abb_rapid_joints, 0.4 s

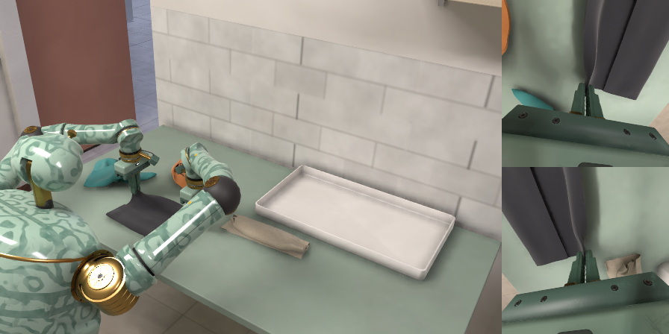R joints 140 22 -117 88 -92 90 120, 608 -111 51, 4 0 -100, 100 1 4, 4. L joints 121 33 -90 93 -122 116 -68, 601 155 53, 4 1 -100, -100 0 -4, 5. Torso joints 110. Base. Camera -374 -944 972, 72 48 -50, 56 -83 2
T_ROB_R: MoveAbsJ [139.7,21.9,-116.7,88.3,-91.7,90.3,120.4], vmax, fine, tool0;
T_ROB_R: g_MoveTo 4.4;
T_ROB_L: MoveAbsJ [121.5,33.2,-89.6,93.2,-122.5,116.1,-68.3], vmax, fine, tool0;
T_ROB_L: g_MoveTo 4.5;
Set_torso [110.0];
Set_base [0.0,0.0,0.0];

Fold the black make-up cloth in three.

T_ROB_R: MoveAbsJ [143.5,26.2,-115.4,101.2,-95.9,86.4,131.8], vmax, fine, tool0;
T_ROB_R: g_MoveTo 4.0;
T_ROB_L: MoveAbsJ [122.5,37.5,-87.7,105.8,-125.3,115.4,-59.7], vmax, fine, tool0;
T_ROB_L: g_MoveTo 4.2;
